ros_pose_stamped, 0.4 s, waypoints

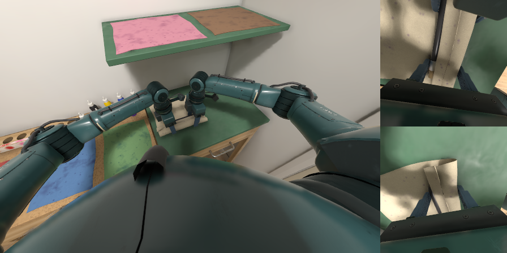R 492 -120 817, -1 11 -99, -98 -18 0, 66. L 473 -9 816, 2 -11 -99, -99 -17 0, 66. Base. Head -13 54. Camera 100 -16 1310, 57 -13 -81, -22 -97 0
right_pose: {position: {x: 0.4915, y: -0.1197, z: 0.8166}, orientation: {x: -0.766, y: 0.641, z: 0.040, w: 0.037}}
right_gripper: {position: 0.0656}
left_pose: {position: {x: 0.4726, y: -0.0089, z: 0.8163}, orientation: {x: 0.763, y: -0.644, z: 0.044, w: 0.036}}
left_gripper: {position: 0.0657}
base: {forward: 0.0000, left: 0.0000, turn_left: 0.000}
head: {pan: -0.226, tilt: 0.945}

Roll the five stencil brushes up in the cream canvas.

right_pose: {position: {x: 0.4887, y: -0.1207, z: 0.8167}, orientation: {x: -0.766, y: 0.641, z: 0.041, w: 0.036}}
right_gripper: {position: 0.0611}
left_pose: {position: {x: 0.4692, y: -0.0092, z: 0.8164}, orientation: {x: 0.763, y: -0.644, z: 0.043, w: 0.036}}
left_gripper: {position: 0.0604}
